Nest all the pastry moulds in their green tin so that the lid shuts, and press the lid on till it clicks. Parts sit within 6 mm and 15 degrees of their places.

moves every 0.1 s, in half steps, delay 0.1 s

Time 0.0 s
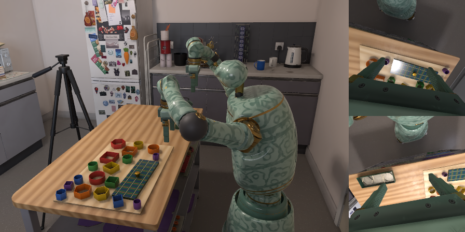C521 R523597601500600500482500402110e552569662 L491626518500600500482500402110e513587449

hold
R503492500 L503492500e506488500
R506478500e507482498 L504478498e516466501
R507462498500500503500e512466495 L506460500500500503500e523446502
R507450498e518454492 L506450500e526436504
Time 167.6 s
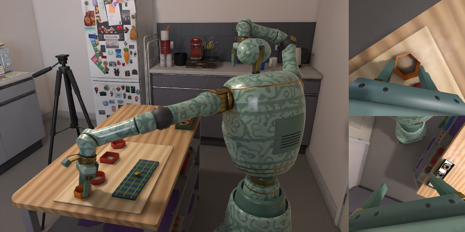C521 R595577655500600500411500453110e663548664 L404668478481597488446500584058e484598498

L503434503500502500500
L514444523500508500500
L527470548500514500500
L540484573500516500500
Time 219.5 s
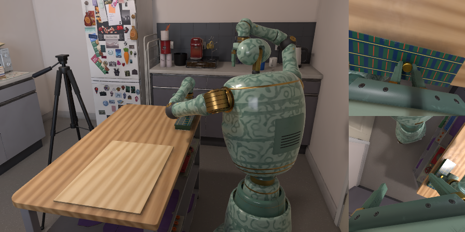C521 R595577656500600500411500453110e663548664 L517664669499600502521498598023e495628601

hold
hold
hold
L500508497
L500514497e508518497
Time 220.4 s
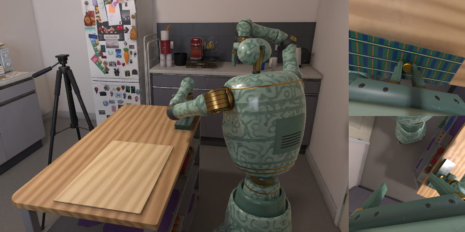C521 R596577655500600500411500453110e663548664 L518664669501600503521497598023e496630601

hold
hold
L500518497
L500508497
L500500497
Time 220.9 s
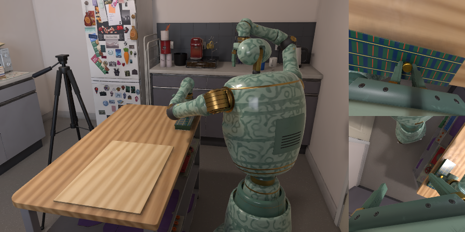C521 R595578655500600500411500453110e663548664 L518664669501600502521498598023e496630601

L500494497
L500492497
hold
hold
hold
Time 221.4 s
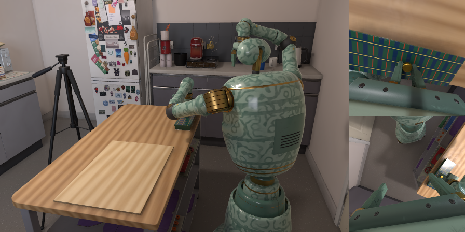C521 R595577656500600500411500453110e663548663 L517664669501600502521498598023e495629601

L501500499
L501506499500500500517
hold
hold
hold
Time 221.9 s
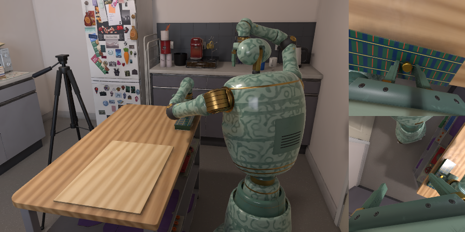C521 R595577655500600500411500453110e663548663 L518664669501600502521498598039e496629601

L500502497
L500480497
L501450496
L502420489
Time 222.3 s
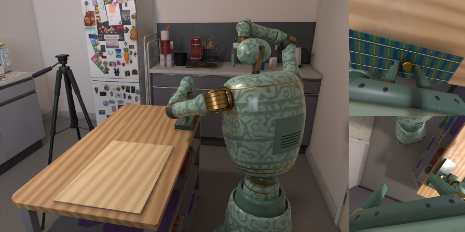C521 R595577656500600499411500453110e663548664 L517661669501600501521498598040e495628602

L506406478e463414499
L508404467
L509410460
L509432463e474426484
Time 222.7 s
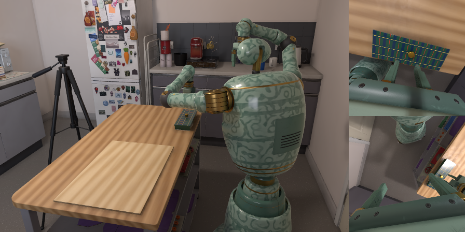C521 R595577655500600500411500453110e663548663 L518642664501600502521498598040e488612601

L508456473
L503478484
hold
hold
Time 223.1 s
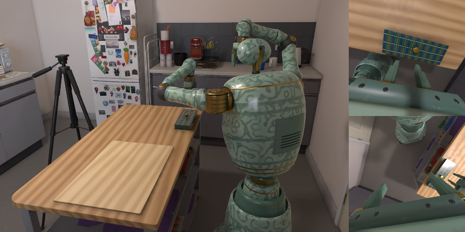C521 R595577655500600500411500453110e663548664 L520633659501600502521498598040e484601598

hold
hold
hold
hold
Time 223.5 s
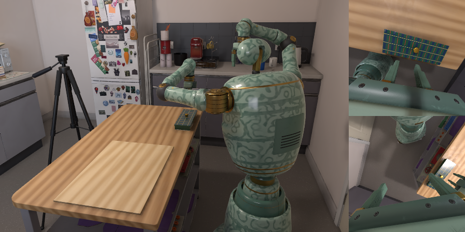C521 R595577655500600500411500453110e663548663 L520634659501600502521498598040e484601598

hold
hold
hold
hold
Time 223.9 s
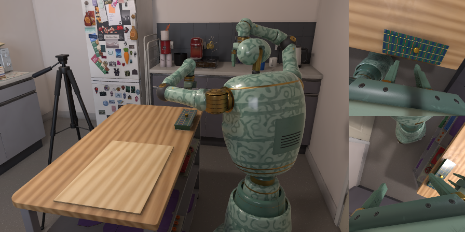C521 R595577655500600500411500453110e663548663 L520634659501600502521498598040e484601598

done
